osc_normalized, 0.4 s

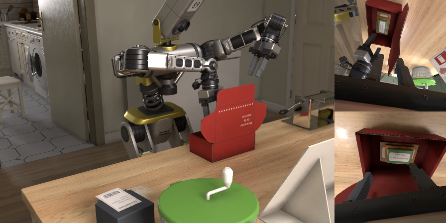R 396 -16 906, 17 3 -98, -31 95 -2, 81. L 458 127 1078, -1 -50 -87, 100 0 -1, 28. Base. Camera 1569 -970 1397, -81 51 -29, 54 84 -3

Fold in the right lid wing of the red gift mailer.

[-0.004, -0.175, 0.104, -0.052, 0.049, 0.426, -0.34, 0.311, -0.377, 0.038, 0.000, 0.000, 0.000, 0.48, 0.000, 0.000, 0.000]
